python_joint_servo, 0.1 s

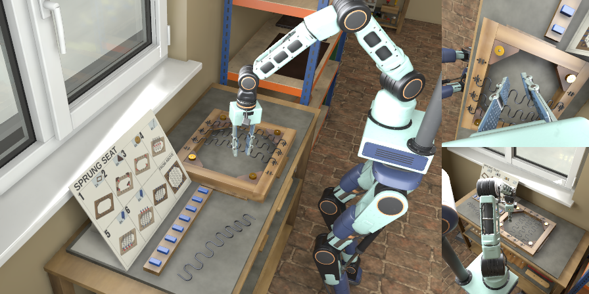R joints -43 41 -18 98 17 43 71, 479 252 126, 0 0 -100, 81 58 0, 33. Torso joints 411. Base. Camera 125 1445 1070, 27 -75 -60, -93 -38 5
arm.servo_j([-0.742, 0.711, -0.308, 1.718, 0.290, 0.756, 1.240])
arm.gripper.move(0.033)
torso.move(0.411)
base.move(0.000, 0.000, 0.000)

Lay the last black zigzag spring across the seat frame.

arm.servo_j([-0.743, 0.712, -0.308, 1.718, 0.290, 0.756, 1.241])
base.move(0.000, 0.020, -0.002)
